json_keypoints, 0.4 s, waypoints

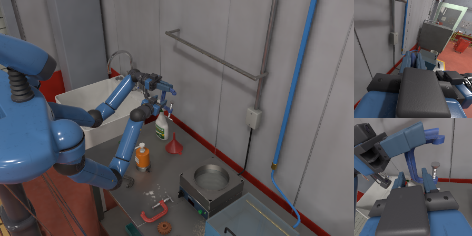R 695 94 465, 89 43 -16, 40 -89 -20, 46. L 733 68 539, 35 -94 -3, -94 -35 1, 16. Camera -171 -1164 1437, 50 64 -58, 79 -61 1
{"right": {"points": [589.0, 41.8, 484.5, 682.2, 123.5, 471.7, 708.7, 64.1, 458.3]}, "left": {"points": [691.8, 180.9, 542.3, 716.5, 62.2, 539.3, 750.3, 74.7, 538.8]}}

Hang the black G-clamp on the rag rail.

{"right": {"points": [545.6, 28.2, 483.7, 638.8, 109.7, 470.4, 665.2, 50.3, 457.0]}, "left": {"points": [708.5, 200.9, 564.2, 740.2, 84.8, 560.7, 759.0, 91.7, 560.7]}}
